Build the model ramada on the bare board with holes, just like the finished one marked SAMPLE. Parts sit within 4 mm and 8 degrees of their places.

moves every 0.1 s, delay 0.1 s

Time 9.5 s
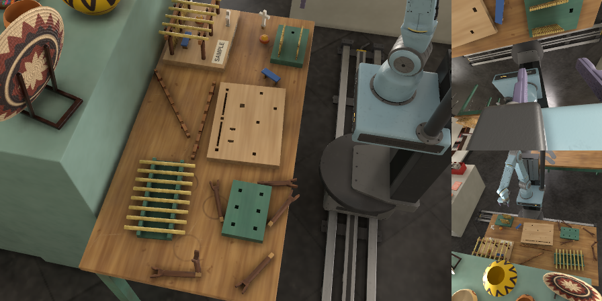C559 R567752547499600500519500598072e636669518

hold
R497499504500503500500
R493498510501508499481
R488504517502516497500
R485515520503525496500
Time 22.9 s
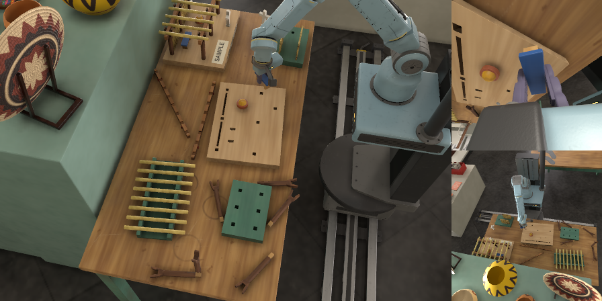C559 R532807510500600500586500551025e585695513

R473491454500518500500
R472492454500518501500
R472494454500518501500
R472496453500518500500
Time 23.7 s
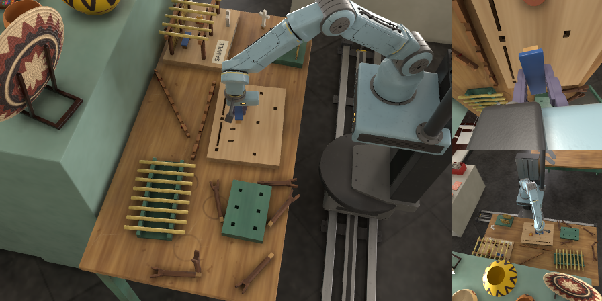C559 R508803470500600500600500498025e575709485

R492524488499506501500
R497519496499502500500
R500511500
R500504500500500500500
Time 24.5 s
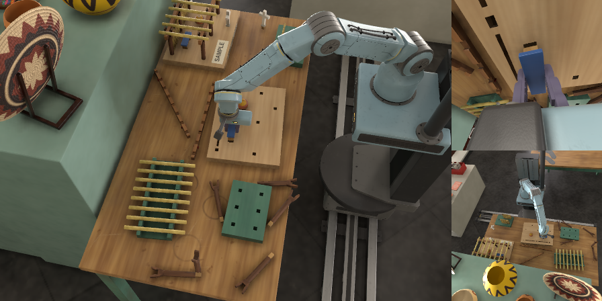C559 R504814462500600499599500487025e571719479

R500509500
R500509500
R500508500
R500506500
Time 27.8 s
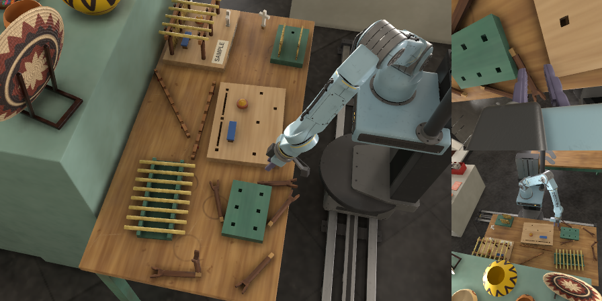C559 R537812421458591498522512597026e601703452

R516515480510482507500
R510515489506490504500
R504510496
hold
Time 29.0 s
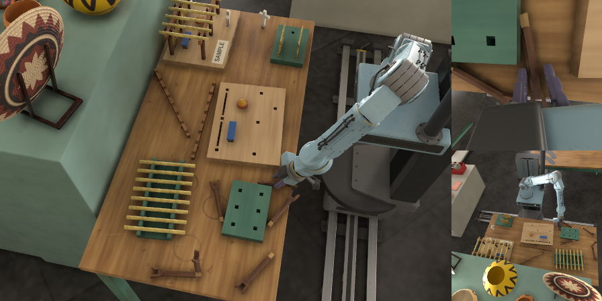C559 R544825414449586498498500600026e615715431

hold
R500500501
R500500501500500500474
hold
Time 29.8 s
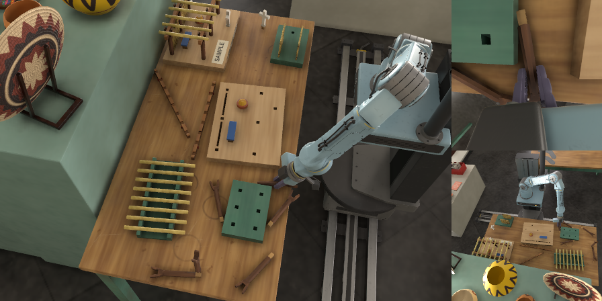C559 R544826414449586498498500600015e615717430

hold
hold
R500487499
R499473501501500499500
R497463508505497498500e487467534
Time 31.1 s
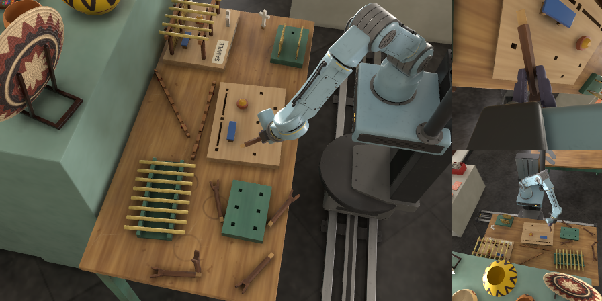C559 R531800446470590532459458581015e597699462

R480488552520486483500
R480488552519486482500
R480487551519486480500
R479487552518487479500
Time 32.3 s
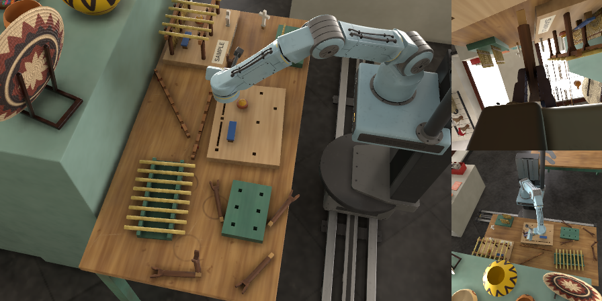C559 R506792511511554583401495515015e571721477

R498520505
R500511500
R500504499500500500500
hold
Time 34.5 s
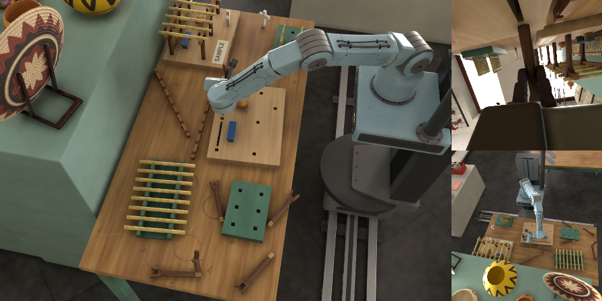C559 R505806514511551585401500513015e565733477

R500501500500500500511
hold
hold
hold
hold
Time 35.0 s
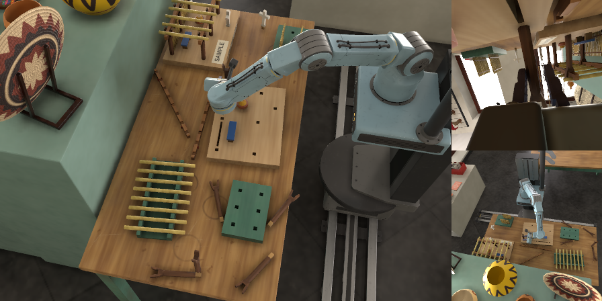C559 R505806514511551585401500513026e565733477

hold
R501499500
R502498497
R500493488
R498487477
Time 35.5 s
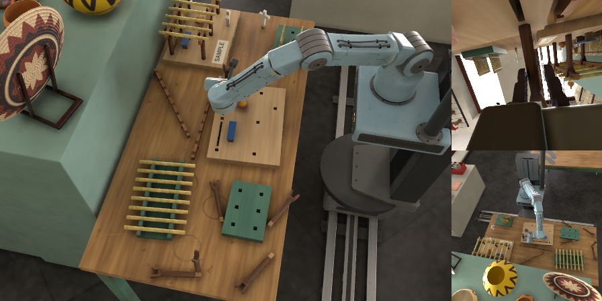C559 R505806514511551585401500513026e565732477

R496480465
R495474460500500501495
R498466474498503505500
R502459496495507511500
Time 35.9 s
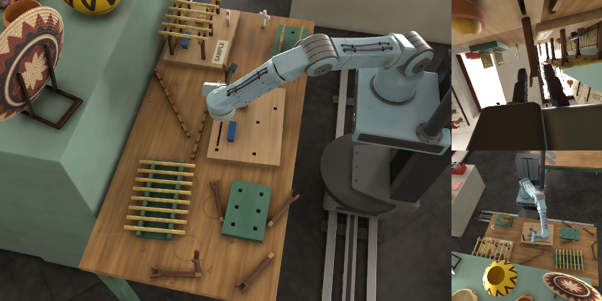C559 R504797500511551585401499513025e568732470

R508462519493511517500
R513471533491515521500
R516482543490517523500e516454539
R517490548489519523500
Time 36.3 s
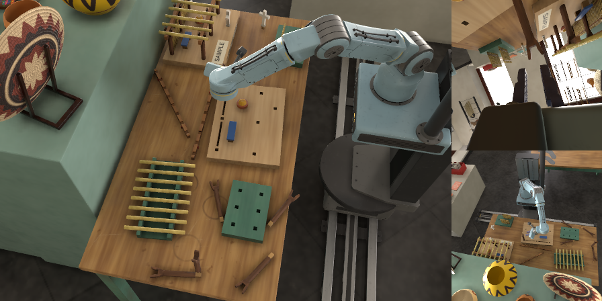C559 R507782505510562578407479529021e574716476

R517498548489519521500
R516502547490520520500
R517505548489522520500
R517507549489522519500
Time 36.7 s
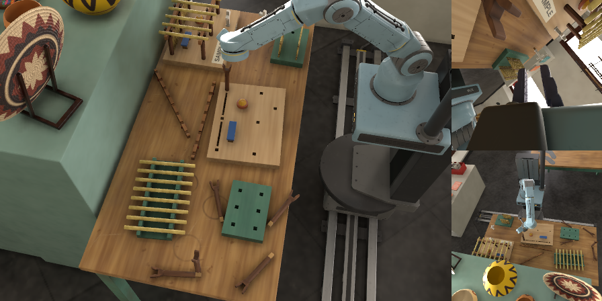C559 R514780526508576564431458559021e580701494

R517508548489523517500
R516509547489524516500
R516509548489524515500
R517509548488525513500
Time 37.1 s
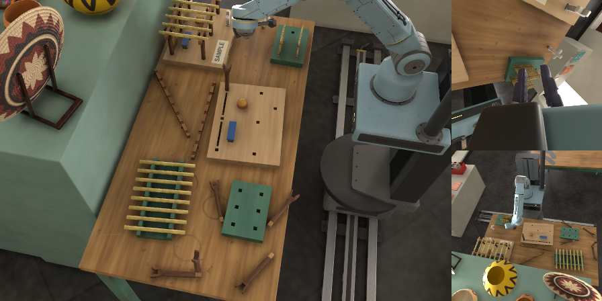C559 R521784547506588547469457584021e585694510

R516508548488525512500
R517509549488526511500
R517509547488526510500
R516509548488527509500
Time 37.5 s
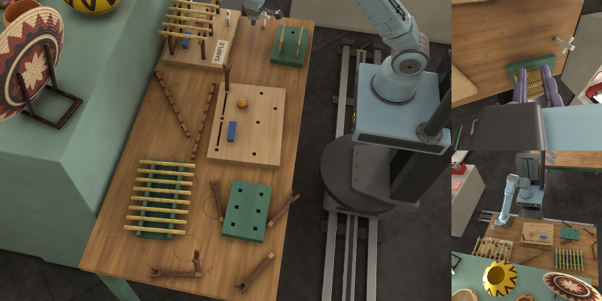C559 R528787569504596529511471595021e588694526

R516509549488528507500
R516510547488527505500
R515513543489524504500
R513517537491520503500
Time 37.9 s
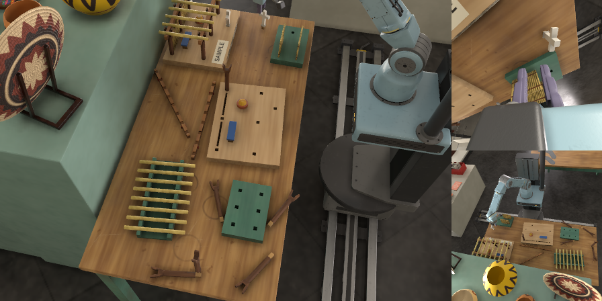C559 R535791590501600510552491585021e591698544

R509518525494513501500
R505517514497506500500
R502510505
hold
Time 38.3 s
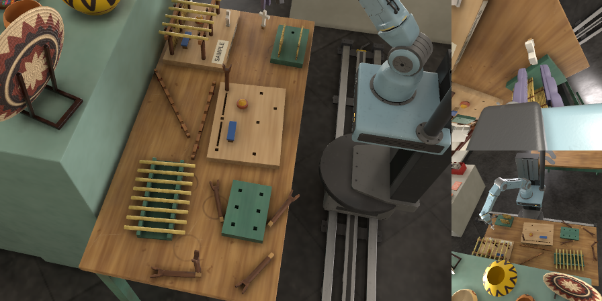C559 R539799601500600500568501573021e591705555

R500500500
hold
R500501500
R500506500500495500500
R499512500500490500500
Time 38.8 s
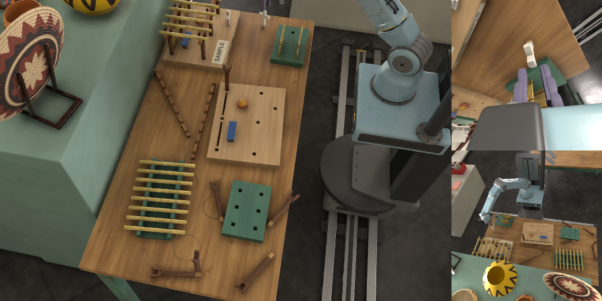C559 R539800602499600500568500573021e591705556

R499518500500491500500
R500520499
R501518500500499500500
R501513502
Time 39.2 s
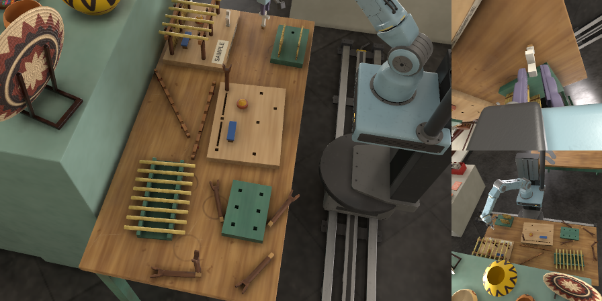C559 R539807602500600500560500580021e589709558

R501507501
hold
R500500500
R500500500500500501479
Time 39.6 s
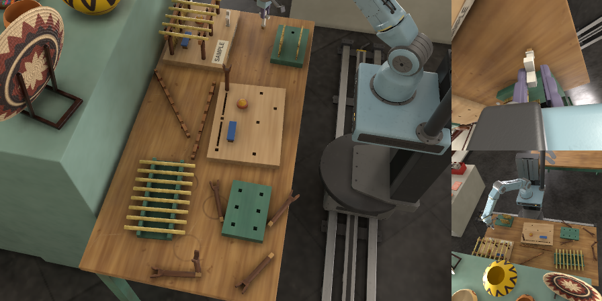C559 R540811602499600500560500580021e589710559

hold
hold
hold
hold
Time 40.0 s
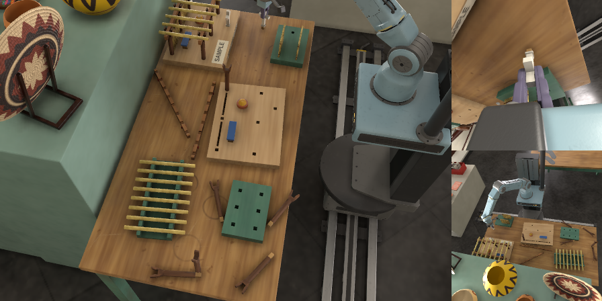C559 R540811602499600500560501580012e589710559

hold
hold
hold
R500488496
R501478488500502499500
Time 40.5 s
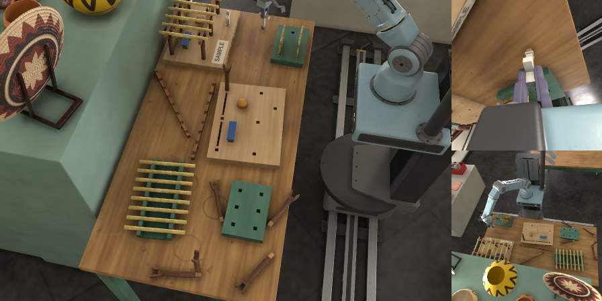C559 R540810602499600500560501580011e589710559

R502477470500507499500
R502484455500512500500
R502489447500515500500
R503493445500516500500
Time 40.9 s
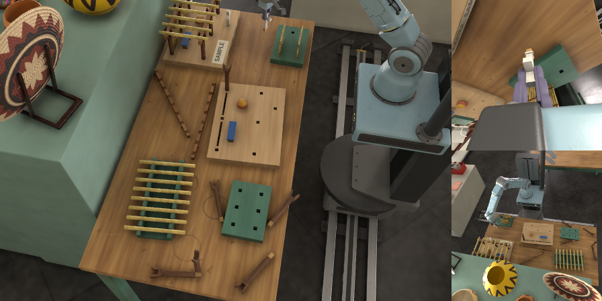C559 R540801587499600500570501572011e591701550

R503496445500516500500
R503496445500516500500
R502496444500515499500
R502496445500515499500
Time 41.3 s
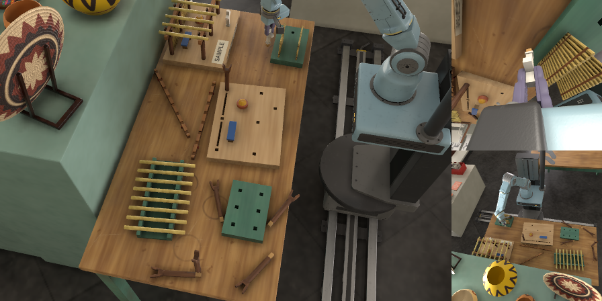C559 R542799563499600500585501552011e592693533

R503496445500516500500
R503497445500515500500
R503497444499515500500
R502496445499516500500
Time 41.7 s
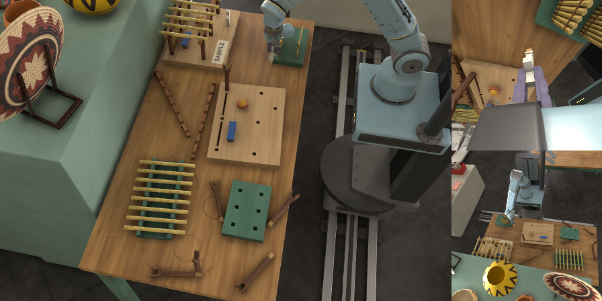C559 R543798538499600501595500531011e593688516

R502496445500516500500
R502497445500515500500
R503497445500515500500
R503498446500515500500
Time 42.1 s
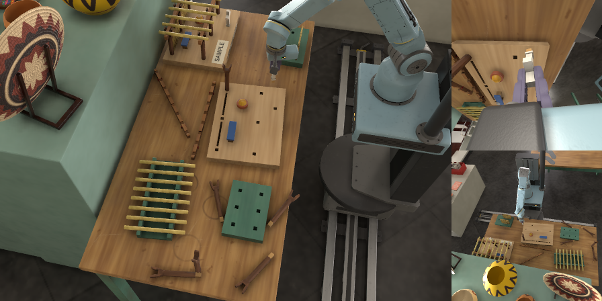C559 R544796514499600500600501507011e597685500

R502503450500514500500
R501508459500511500500
R501512473499506500500
R501513486499503500500
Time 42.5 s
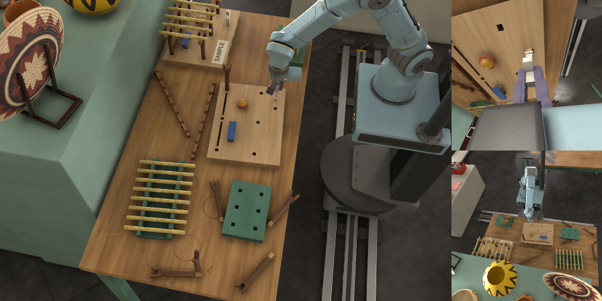C559 R545798494499600500599501489011e599686486

R500509495
hold
R500500500
hold
R500501500
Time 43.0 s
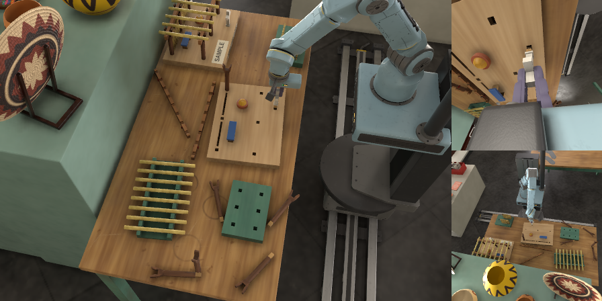C559 R545801491499600500599500487011e597688484

R500504501
R500507501
R500509500
R500509500
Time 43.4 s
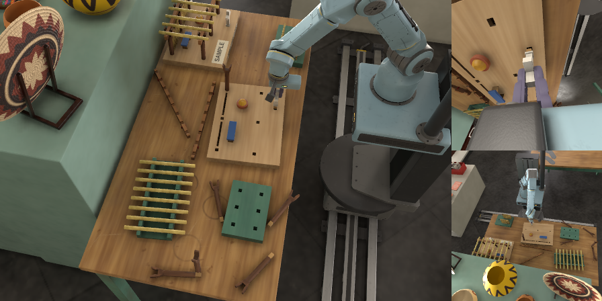C559 R545804491499600500599500487011e596689484

R500508500
R500508500
R500508500
R500507500
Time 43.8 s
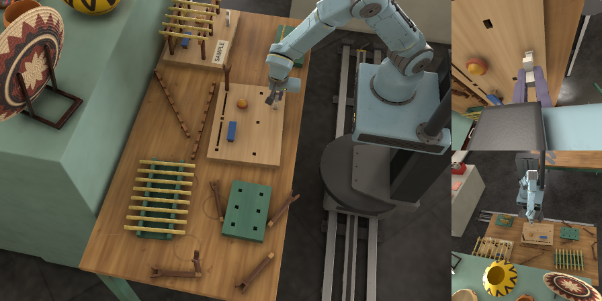C559 R545807491499600500599500487011e594691484

R500504500
hold
hold
R500501500500500500510
hold
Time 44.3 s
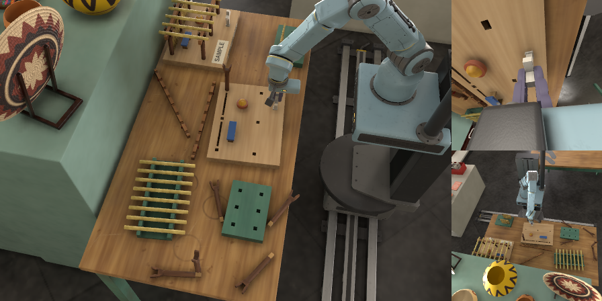C559 R545809491499600500599501487011e593692484

hold
hold
hold
hold
R498499500
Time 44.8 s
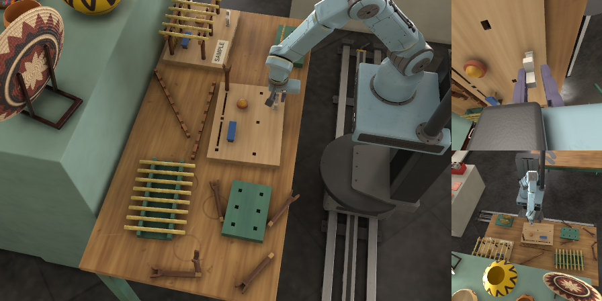C559 R545809491499600500599501487021e592692484

R497497500
R498489500
R500479500
R501472500
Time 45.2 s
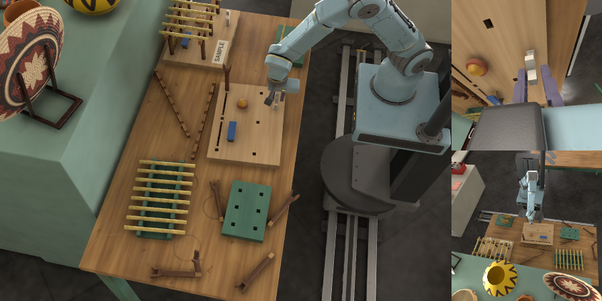C559 R544807491500600500599500487021e593691484

R500473500
R500483501
R500494500
hold
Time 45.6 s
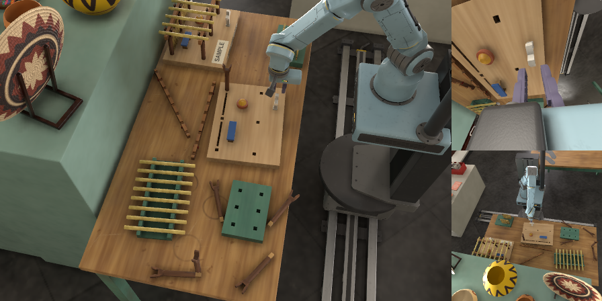C559 R545796492499600500599501487021e600686485

hold
hold
B500503500
B500509500
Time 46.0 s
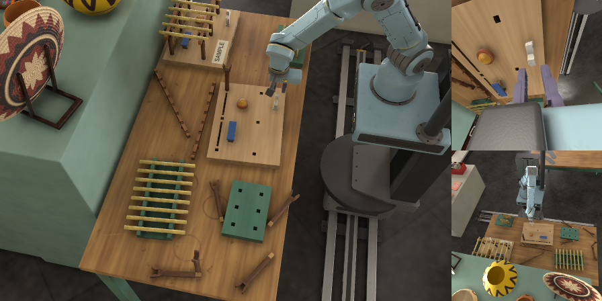C559 R545796492499600500599501487021e600686485

B500516500
B500523500
B500529500
B500535500
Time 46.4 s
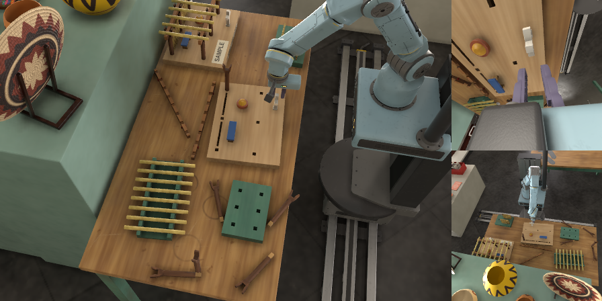C559 R543796484499600500599501487021e599686479

B501541500
B501545500
B500550500
B500555500
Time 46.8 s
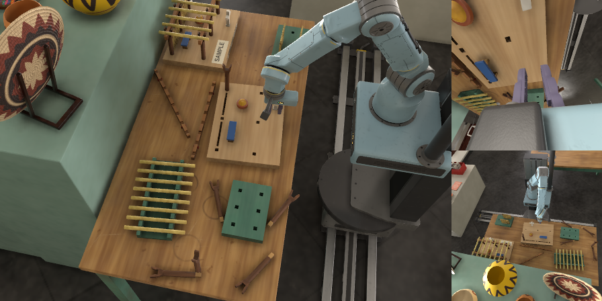C559 R539796466499600500599500487021e595686462

B500559500
B501562501
B501565501
B500567500
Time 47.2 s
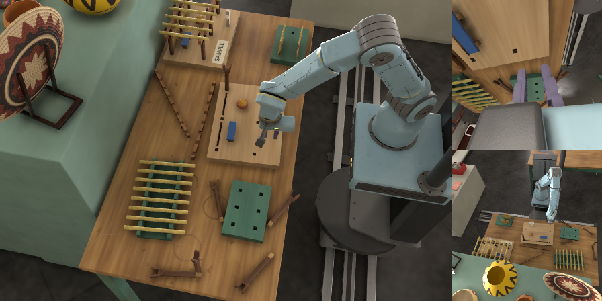C559 R534796440499600500599501487021e590686437

B500568500
B501570500
B501571500
B500570500
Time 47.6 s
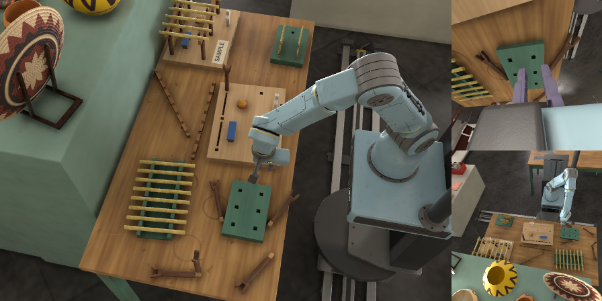C559 R528796410499600500599500487021e585686407

B501569500
B501567500
B500566500
B500562500
